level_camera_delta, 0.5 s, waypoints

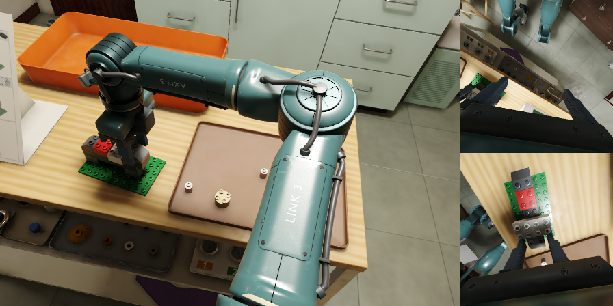R -152 505 409, -1 100 0, 33 0 94, 42. L -368 372 208, 0 100 0, -98 0 -19, 110. Base. Camera 589, 5 78 63, 100 -7 0

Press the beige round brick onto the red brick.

R537468487500504500500 L500500500 B500500500
